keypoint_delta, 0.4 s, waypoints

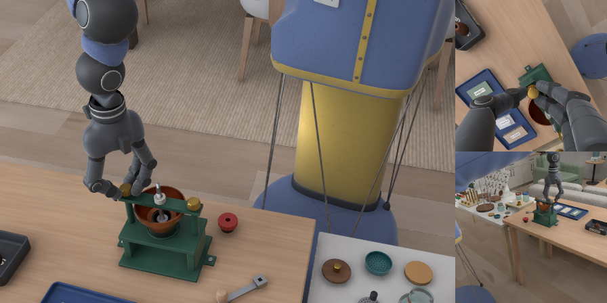R -202 742 725, 1 100 0, 78 -1 62, 13, tips 0 -18 175, 15 18 177, -15 17 177. Camera 925, 0 67 74, 100 0 0

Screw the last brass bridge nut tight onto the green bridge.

R500500502506499524494500478t500509496i500492497m500492497
